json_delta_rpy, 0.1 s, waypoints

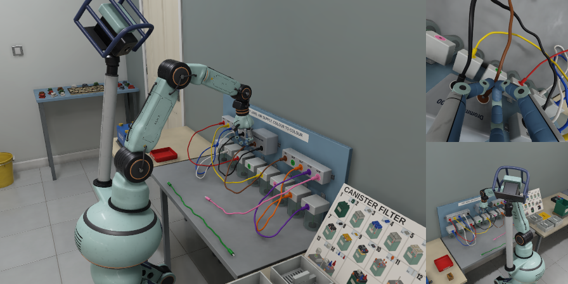R 514 47 238, 14 -1 -99, 0 100 -1, 0, tips 0 -14 146, 3 2 147, -5 3 143. Base. Camera -397 -1257 871, 46 81 -37, 87 -49 0

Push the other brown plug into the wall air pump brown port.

{"arm": {"position": {"x": 3.6, "y": 0.0, "z": 0.1}, "rotation": {"roll": 0.0, "pitch": -0.1, "yaw": 0.0}, "grip": 0.13, "thumb": {"thumb_x": 0.0, "thumb_y": 22.7, "thumb_z": -13.2}, "index": {"index_x": -27.6, "index_y": -15.9, "index_z": -25.1}, "middle": {"middle_x": 21.6, "middle_y": -12.5, "middle_z": -17.2}}, "base": {"forward": 0.1, "left": -0.1, "turn_left": 0.0}}
